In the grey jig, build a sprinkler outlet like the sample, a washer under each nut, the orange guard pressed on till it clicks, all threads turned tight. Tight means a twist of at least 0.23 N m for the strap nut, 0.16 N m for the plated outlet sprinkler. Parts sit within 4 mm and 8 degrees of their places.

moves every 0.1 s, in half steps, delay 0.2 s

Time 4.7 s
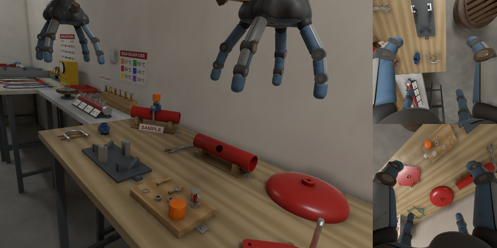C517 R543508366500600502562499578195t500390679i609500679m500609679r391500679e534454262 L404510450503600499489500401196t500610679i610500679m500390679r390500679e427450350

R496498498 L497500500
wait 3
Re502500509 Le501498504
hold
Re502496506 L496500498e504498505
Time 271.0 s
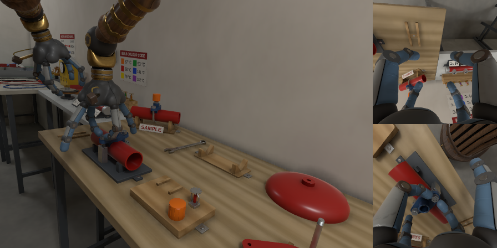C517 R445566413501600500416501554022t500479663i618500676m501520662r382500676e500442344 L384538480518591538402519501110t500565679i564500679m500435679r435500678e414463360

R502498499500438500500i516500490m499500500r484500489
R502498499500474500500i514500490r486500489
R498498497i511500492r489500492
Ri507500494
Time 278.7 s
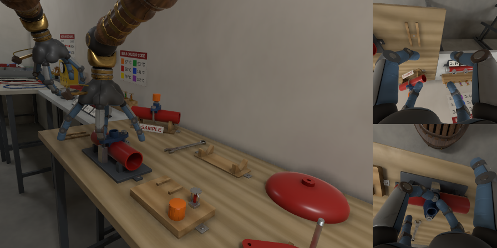C517 R444566414500600500469500595015t500482663i618500676m502517662r382500676e497451336 L384538480518591538402519501110t500565679i564500679m500435679r435500678e414463360

R499496498500394500500i515500492m499502501r486500492
R499496498498396501500i517500490r481500488e502450546
R500498497498400501500i514500490r485500490
R500498497500426500500i511500491m499500500r487500490
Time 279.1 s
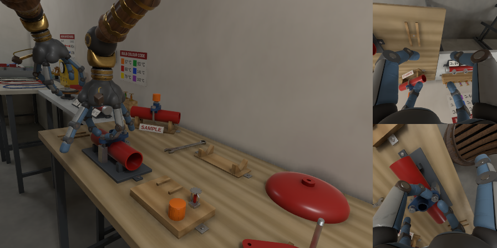C517 R444566414500600500409500541022t500479663i629500671m501521663r372500671e500440346 L383538480518591538402519501110t500565679i564500679m500435679r435500678e414463360

R499498498500464500500i509500492r492500493e498482517
R499498498500490500500r494500495
Ri504500497
hold
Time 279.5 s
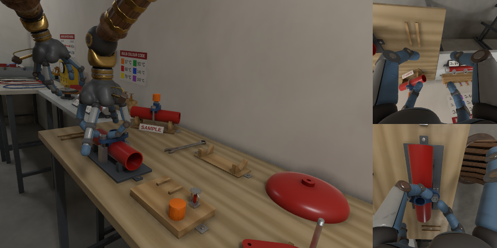C517 R445565414500600500400500497023t500479663i643500660m500521663r357500660e500432353 L383538480518591538402519501110t500565679i564500679m500435679r435500678e414463360

hold
R498500497500500500500t500504500m500497500
R496500495500498500500t500506500m500495500
Rm500495500
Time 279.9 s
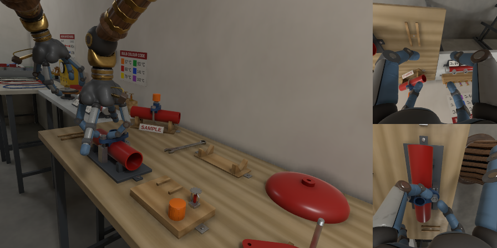C517 R445566413500600500400500497022t500479663i646500658m500521663r354500658e500432353 L383538480518591538402519501110t500565679i564500679m500435679r435500678e414463360

R499498498500502500500t500502499m500498499
Rt500502498m500497498
R499498498500508500500t500503497i497500503m500496496r503500502
R497498500500544500500t500503498i495500504m500496497r505500504
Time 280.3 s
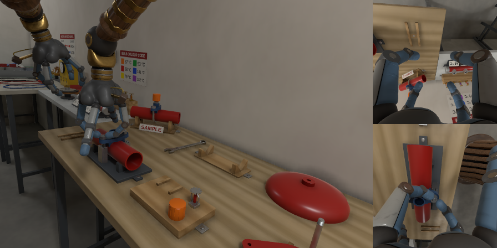C517 R444566413500600500400500497013t500484663i646500658m500517663r354500658e500432353 L383538480518591538402519501110t500565679i564500679m500435679r435500678e414463360

R497500500500582500500i495500505m500495497r505500504e499538468
R497500500500600500500t500503499i494500505r508500506
R497500500502602499500t500503498i492500506m499494496r508500506
R499500498500604497500t500504497m498493495r508500506e491550459
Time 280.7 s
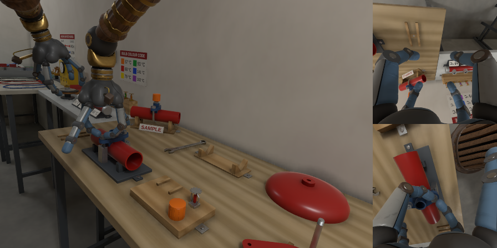C517 R444566413500600499408500539012t500485662i641500662m501516662r359500662e501436349 L383538480518591538402519501110t500565679i564500679m500435679r435500678e414463360

R500500500499606498500t500505497i494500504m498492495r508500505
R500500503500608500500i494500504m499491494r508500505e483554458
R501500502502604499500t500506496i493500504m499490494r507500504
R503500500502568499500i493500504m499490493r508500504
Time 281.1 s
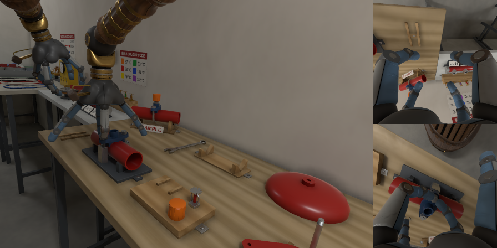C517 R444565413500600499466501594011t500485662i633500668m501516662r370500669e499448339 L383538480518591538402519501110t500565679i564500679m500435679r435500678e414463360

R502502499502526499500t500507495i493500504m498489493r507500504
Ri492500504r507500504
hold
R499498498500500500500i494500503r504500502
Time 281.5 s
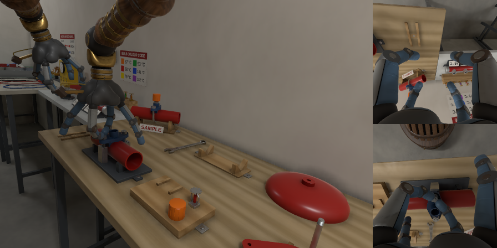C517 R444565414500600500508500600011t500486662i624500673m500516662r379500674e495456332 L383538480518591538402519501110t500565679i564500679m500435679r435500678e414463360

hold
R499500498
hold
Ri498500500m500490493r501500500
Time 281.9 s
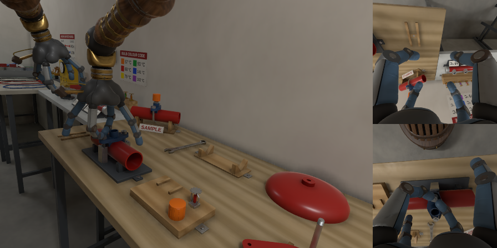C517 R444565414500600500509500600010t500485663i617500677m500516662r383500677e495456332 L383538480518591538402519501110t500565679i564500679m500435679r435500678e414463360

Rt500503498i499500500m500495497
R500500497t500499500i501500500m500499500r499500500
R500502497500470500500m500501500r499500500
R500502497500424500500t500498500m500502500
R499500496500398500500t500497500m500503500e521444547
R499500496500394500500t500496500m500504500
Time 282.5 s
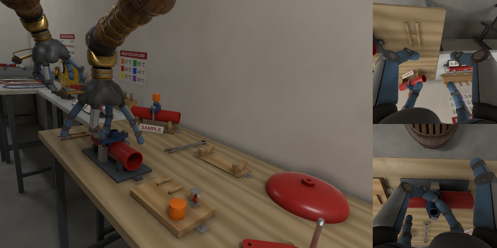C517 R444566414500600500491500600012t500485663i617500677m500516662r383500677e496455333 L383538480518591538402519501110t500565679i564500679m500435679r435500678e414463360

R500498497500394500500m500504500
R499498498500394500500t500498500e508446550
R499498498498396501500t500498500i511500494m500501500r489500494
R500498497498400501500i517500490r483500490
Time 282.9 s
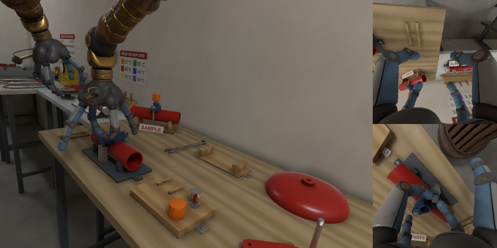C517 R444566413500600500420500561021t500480663i617500677m500521662r383500677e500443342 L384538480518591538402519501110t500565679i564500679m500435679r435500678e414463360

R500498497500422500500i520500487m500500501r483500490e498464534
R499496498500460500500i516500489r484500489
Ri512500491r487500490
R499500498500498500500i507500494
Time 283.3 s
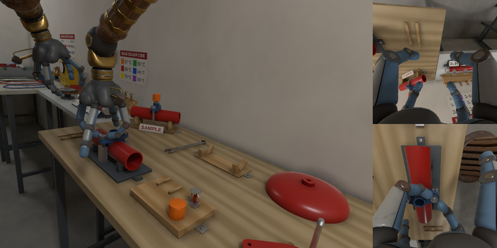C517 R444566413500600500400500499023t500479663i635500666m500521663r366500667e501433352 L383538480518591538402519501110t500565679i564500679m500435679r435500678e414463359

R499500498r495500496
Ri502500498
Rr499500499
Rt500505500i501500499m500495500
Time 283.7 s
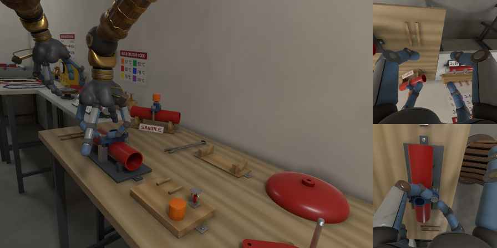C517 R445566413500600500400500496023t500479663i645500658m500521663r354500658e500432353 L383538480518591538402519501110t500565679i564500679m500435679r435500678e414463360

hold
Rt500505500m500495499
Rt500501500m500498499
Rt500502498i497500502m500495496r502500502
Ri493500506r507500506
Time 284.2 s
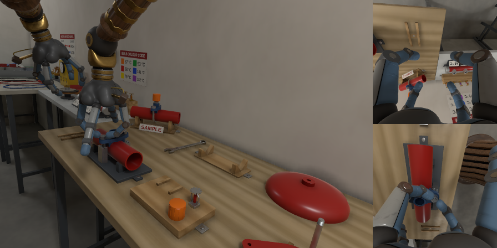C517 R445566413500600500400500497014t500484663i646500658m500517663r354500658e500432353 L383538480518591538402519501110t500565679i564500679m500435679r435500678e414463360

R499500498500524500500t500503498i492500506m500495497
R497500500500568500500i492500506r508500506
R497498500500594500500i492500506m499494497r508500506e498544464
R499500498500602500500t500504498i492500505m499492496r508500506
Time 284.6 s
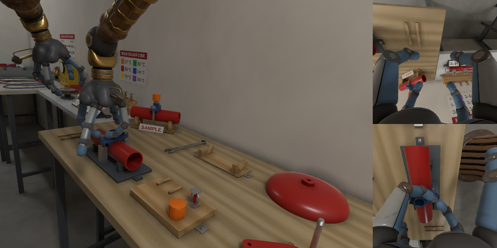C517 R444566413500600500401500512013t500484662i639500663m501517662r360500663e501433352 L383538480518591538402519501110t500565679i564500679m500435679r435500678e414463360

R497500500502604499500t500505497i492500505m498492495r508500505e493550460
R498500501500606497500t500505496i492500505m498491494r508500505
R498502501499606498500t500506495i493500504m498490493r507500504
R500502500500606500500t500507495i493500504m498489493r507500504e480554457
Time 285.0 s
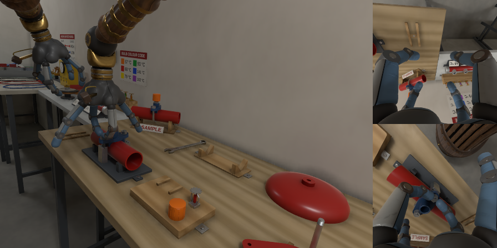C517 R444566414500600500439500579013t500484663i629500670m501517663r371500670e500444343 L383538480518591538402519501110t500565679i564500679m500435679r435500678e414463360

R502500499502590499500i493500504
R502500499502548499500t500508494i494500503m497488492r505500502
Ri495500503r504500502
Rr504500502
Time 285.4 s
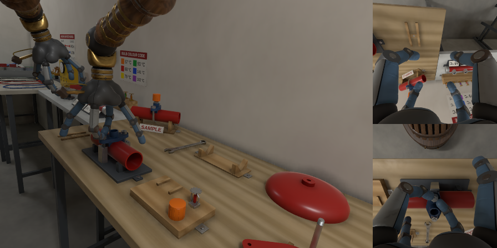C517 R444566414500600500506500600013t500484663i620500675m502516662r378500674e496455333 L383538480518591538402519501110t500565679i564500679m500435679r435500678e414463360

Ri498500501r504500502
R499498498500500500500
hold
hold
Ri499500500m495489493
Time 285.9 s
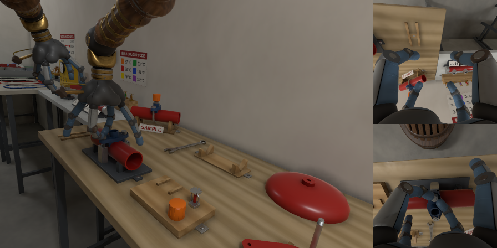C517 R444566414500600500509500600013t500484663i616500677m502516663r383500677e495456332 L383538480518591538402519501110t500565679i564500679m500435679r435500678e414463360

R499498498500500500500
hold
hold
hold
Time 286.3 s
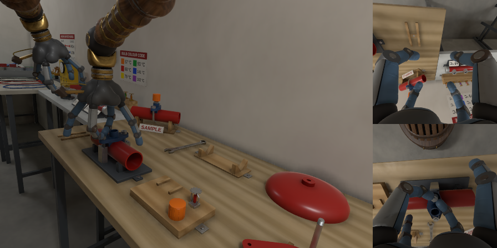C517 R444566414500600500509500600013t500484663i615500677m501516663r384500677e495456332 L383538480518591538402519501110t500565679i564500679m500435679r435500678e414463360

R500500497t500507495m497491494
R500502497499490498500t500503498m499496498
R500502497499452498500t500499500m500501500
R500502497500412500500e519454538
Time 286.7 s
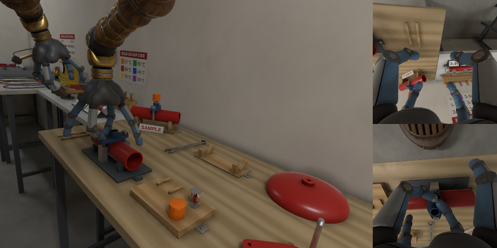C517 R444566414500600500508500600013t500484663i615500677m501516663r384500677e495457332 L383538480518591538402519501110t500565679i564500679m500435679r435500678e414463360

R502500496500394500500t500497500m501502500
R500498497500392500500t500497500m500503500e516442548
R499498498498394501500t500496500i502500499m500504500r498500499
R499498498498394501500m500504500e506448548
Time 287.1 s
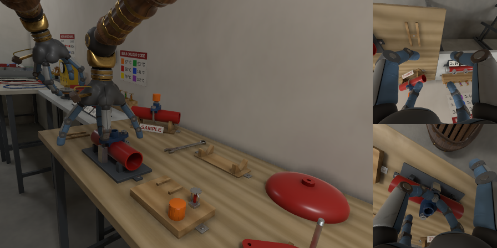C517 R444566414501600500445500583017t500482663i615500677m501518663r384500677e499448339 L384538480518591538402519501110t500565679i564500679m500435679r435500678e414463360

R498498497498396501500i504500499m500502500r496500498
R500496497500404500500i516500492r485500491e500454540
R502498499500438500500i520500488m500499500r483500490
R499498498500474500500i518500489r484500490
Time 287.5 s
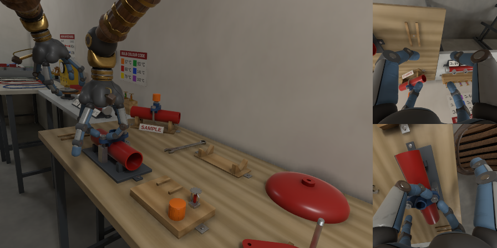C517 R444566413500600500401501517023t500479663i619500675m501522663r381500675e500437349 L383538480518591538402519501110t500565679i564500679m500435679r435500678e414463360

Ri514500490r487500491
Ri509500493m499500500r489500492
R499500498i505500496r492500494
Rr496500496
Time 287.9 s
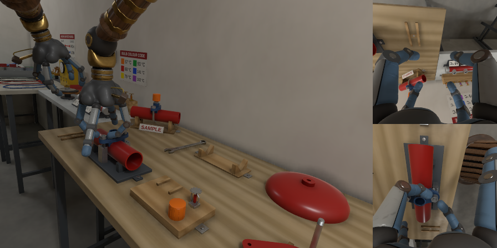C517 R445566414501600500400501496023t500479663i642500661m501521663r360500663e500432353 L383538480518591538402519501110t500565679i564500679m500435679r435500678e414463360

Rt500502500i502500498m500498500
Rt500505500i502500498m500495500
R498498497500498500500t500505500r496500496
Rt500505500m500495500
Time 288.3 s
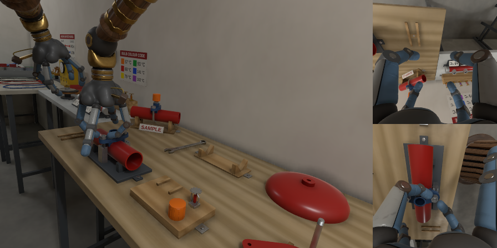C517 R445566414501600500400500497021t500480663i643500660m500520663r359500662e500432353 L383538480518591538402519501110t500565679i564500679m500435679r435500678e414463360

R499498498500502500500t500501499m500498499r495500495
R499498498t500503497i501500499m500495496r497500497
R499498498500506500500t500502498i499500501r499500499
R499500498500540500500t500503499i498500502m500495497r499500500
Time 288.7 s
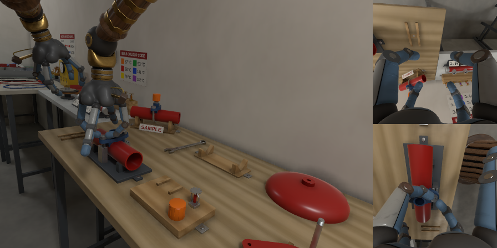C517 R444566413500600500400500497012t500484663i643500660m500516663r359500662e500432353 L383538480518591538402519501110t500565679i564500679m500435679r435500678e414463360

R497500500500580500500i498500502r499500499e500536470
R499500498500598500500t500503499i497500502m500494497r501500500
R497500500500602500500t500503498i496500503r504500503
R499502498502606499500t500504497i497500502m499492495r508500506e489554458
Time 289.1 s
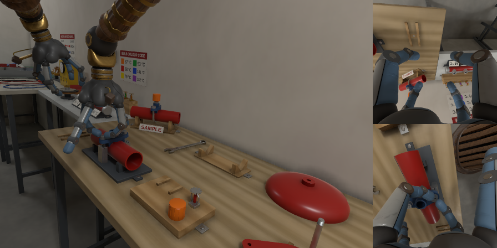C517 R444565413500600499407500537011t500485662i640500663m500516662r361500663e501436349 L383538480518591538402519501110t500565679i564500679m500435679r435500678e414463360

R500502500500608497500t500505497i499500500r508500506
R498502501499608498500t500505496m499491494r507500505e480554460
R500502500500606500500t500506496i501500499m499490494r505500503
R500502500502576499500
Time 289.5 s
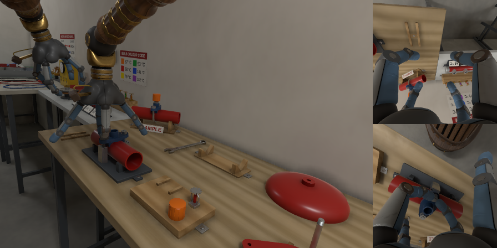C517 R444565414500600499464501593011t500485662i631500670m501516662r369500669e499448339 L383538480518591538402519501110t500565679i564500679m500435679r435500678e414463360

Rt500507495i502500499m498489493r504500502
R502502499500506500500i502500499r506500503
Rr506500503
R499498498r506500503
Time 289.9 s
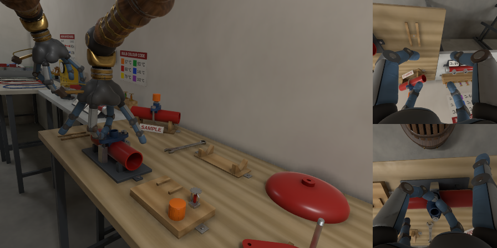C517 R444565414500600500507500600011t500485663i629500671m501516662r374500672e495457332 L383538480518591538402519501110t500565679i564500679m500435679r435500678e414463360

Rt500508494i499500500r506500503
R499500498
hold
Rm497489493r503500501
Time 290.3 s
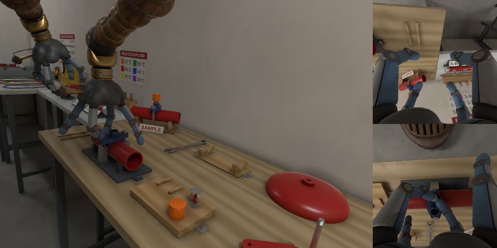C517 R444565414500600500507500600011t500485663i627500672m501515662r381500676e495457332 L383538480518591538402519501110t500565679i564500679m500435679r435500678e414463360

R499498498
hold
hold
hold
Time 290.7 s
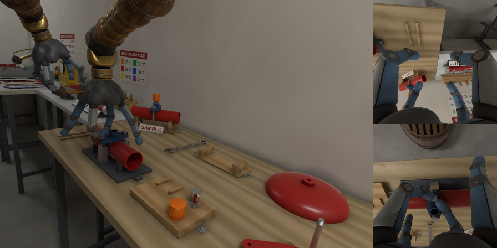C517 R444565414500600500507500600011t500485663i623500675m501515663r385500677e495457332 L383538480518591538402519501110t500565679i564500679m500435679r435500678e414463360

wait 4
R500500497t500505496i505500497m498492495
R500502497500496500500t500502499i502500499m499498499
R500504497500462500500t500499500i501500500m500501500
R503504498500424500500t500498500i499500500m500502500e517460535
R503504498500408500500t500497500m501503500
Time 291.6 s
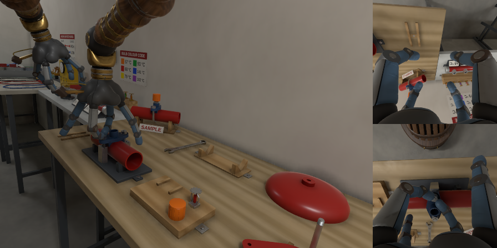C517 R444565414500600500502500600011t500485663i624500675m500515662r385500677e495457332 L383538480518591538402519501110t500565679i564500679m500435679r435500678e414463360

R502504499500406500500t500497500i498500502m501503500
R500504497500408500500t500495500i507500496m500505500r488500494e509452546
R498500497500414500500i516500490m500504501r483500491
R499496498500444500500t500498500m500503501r483500490
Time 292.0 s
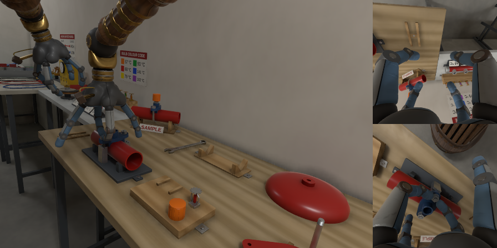C517 R445567414500600500437500578018t500481663i622500675m500519662r385500677e499447340 L384538480518591538402519501110t500565679i564500679m500435679r435500678e414463360

R499498498498478501500i511500492m500500501r484500489
Ri509500493r487500490
Ri508500493m500499500r490500492
Ri506500494r493500495
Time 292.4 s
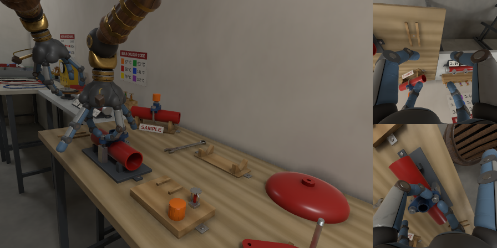C517 R445567414500600500414500551024t500478663i638500664m500522663r363500665e500441346 L383538480518591538402519501110t500565679i564500679m500435679r435500678e414463360

Ri504500496
Rt500503500m500497500r498500499
R496498498502498499500t500505500m500495500
R494498499502496499500t500505500m500495500
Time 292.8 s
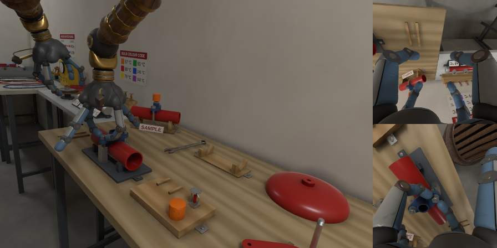C517 R445567414500600499414500551023t500479663i641500662m500521663r354500657e500441346 L384538480518591538402519501110t500565679i564500679m500435679r435500678e414463360

Rt500505500m500494499
Rt500501500m500499499
Rt500507494i503500497m500489491r502500502
Rt500514488i499500500m500478482r506500505
Rt500519483i496500503m500472474r508500506
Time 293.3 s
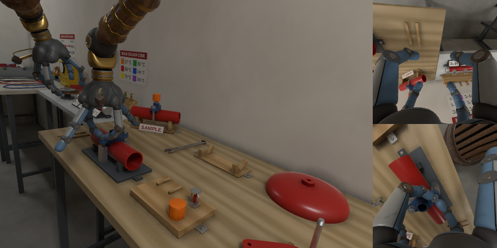C517 R444566414500600500413500550013t500484664i641500662m500517664r354500658e500441346 L383538480518591538402519501110t500565679i564500679m500435679r435500678e414463360

Rt500517485i495500504m500473476r508500506
Rt500518485i496500503r508500506
Ri497500502r508500506
Rr508500505
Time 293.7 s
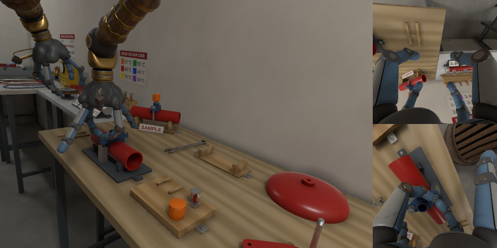C517 R444567414500600500413500550011t500485662i634500668m500515662r362500664e500441346 L383538480518591538402519501110t500565679i564500679m500435679r435500678e414463360

Ri499500500r508500505
Ri501500499r508500505
Rr508500505
Rr507500504
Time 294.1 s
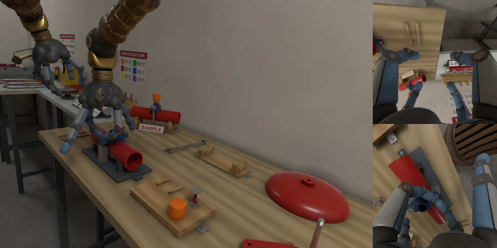C517 R444567414500600500413500550011t500485662i627500672m500515662r372500671e500441346 L383538480518591538402519501110t500565679i564500679m500435679r435500678e414463360

R500496500
hold
R501494502
R501494502
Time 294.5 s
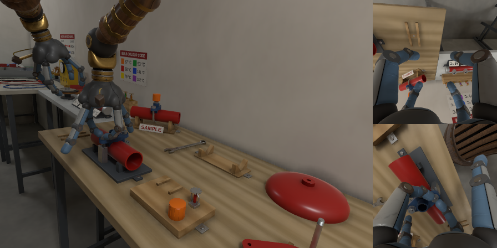C517 R444566414500600500413500550010t500485662i625500674m500515662r380500676e500441346 L383538480518591538402519501110t500565679i564500679m500435679r435500678e414463360

hold
R500496500
R500496500499502498500
hold
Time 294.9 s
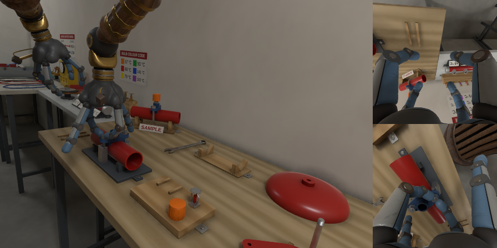C517 R445566415500600500413500550010t500485662i625500674m500515662r381500676e500440346 L383538480518591538402519501110t500565679i564500679m500435679r435500678e414463360

R499498498500500500500
hold
hold
R499498498500516500500
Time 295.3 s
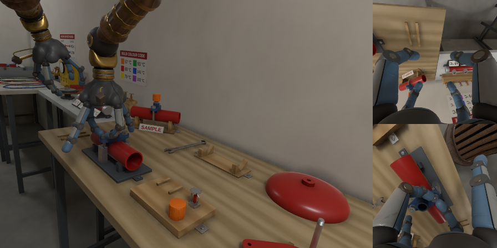C517 R445566415500600499414500550010t500485662i625500674m501515662r381500676e500440346 L383538480518591538402519501110t500565679i564500679m500435679r435500678e414463360

R499498498500530500500
R499498498502536499500
R499498498502536499500e497514490
R498498497500536500500
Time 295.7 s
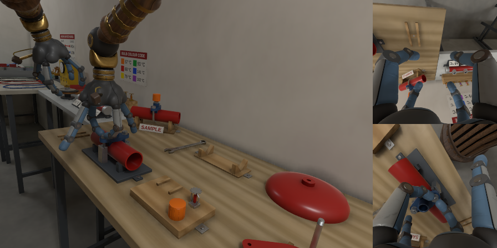C517 R445566415500600499422500563010t500485662i625500674m501515662r381500676e500442344 L383538480518591538402519501110t500565679i564500679m500435679r435500678e414463360

R498498497500534500500
R499498498500520500500t500518484i504500497m499473477r501500500
hold
Rr502500500
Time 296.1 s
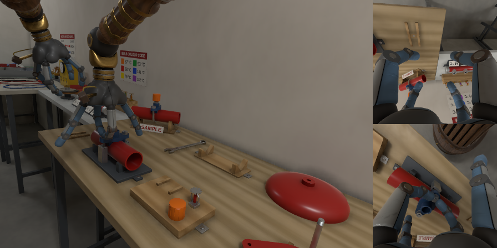C517 R445566415500600500441500580010t500485662i625500674m501515662r381500676e499446341 L383538480518591538402519501110t500565679i564500679m500435679r435500678e414463360

Rt500518483r503500501
R498498497499504498500
R498498497499514498500
R499498498500524500500
R499498498502528499500
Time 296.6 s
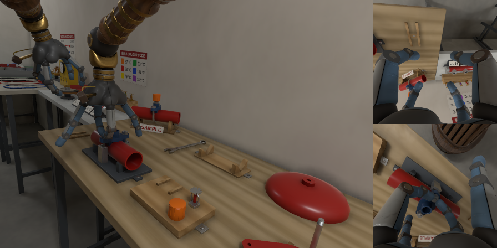C517 R445566415500600499442500581010t500485662i623500675m501515662r384500677e499446341 L383538480518591538402519501110t500565679i564500679m500435679r435500678e414463360

R498498497502528499500
R498498497500518500500
hold
hold
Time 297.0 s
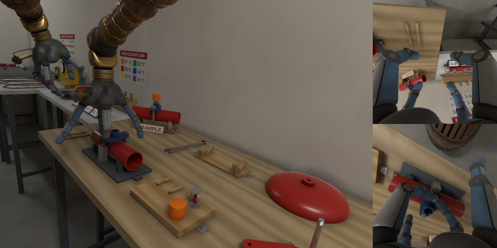C517 R445566415500600500459500591010t500485662i623500675m501515662r384500677e498450338 L383538480518591538402519501110t500565679i564500679m500435679r435500678e414463360

R499498498500512500500e498500501
R499498498500526500500
R499498498499530498500
R499498498499528498500
